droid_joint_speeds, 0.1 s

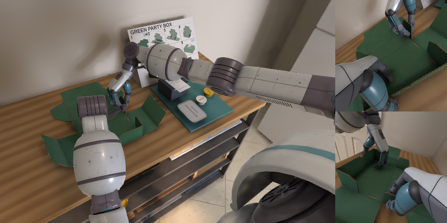R joints 74 -4 -49 24 83 -84 -67, 776 101 897, -31 0 -95, 0 100 0, 0, tips 21 48 153, 30 65 154, 6 67 155. L joints 28 24 -11 105 25 -101 17, 614 269 894, -33 -1 -94, -94 0 33, 56, tips 21 -19 153, 30 -94 154, 6 -97 155. Torso joints 556. Base. Camera 64 425 1650, 54 -46 -71, -57 -82 9

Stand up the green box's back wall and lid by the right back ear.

[0.00, 0.00, 0.00, 0.00, 0.00, 0.00, 0.00, 1.00, 0.000, 0.000, 0.000, 0.000, 0.000, 0.000, 0.000, 0.000, 0.000, 0.00, 0.00, 0.00, 0.00, 0.00, 0.00, 0.00, 0.46, 0.000, 0.000, 0.000, 0.000, 0.000, 0.000, 0.006, 0.016, 0.006, 0.000, 0.000, 0.000, 0.00]
